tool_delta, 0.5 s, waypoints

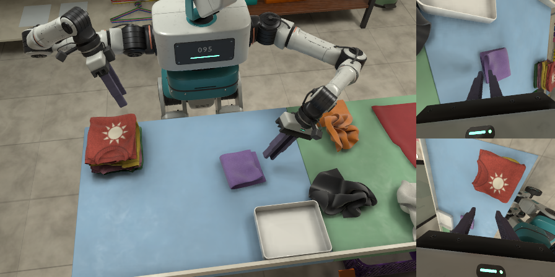R -274 874 816, 33 92 -21, -21 29 93, 60. L 193 1048 718, -51 84 -16, -83 -53 -15, 16. Base. Camera 1115, -1 80 60, 100 1 0

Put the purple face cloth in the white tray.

R500499499501500501500 L499534504522513501513 B500500500
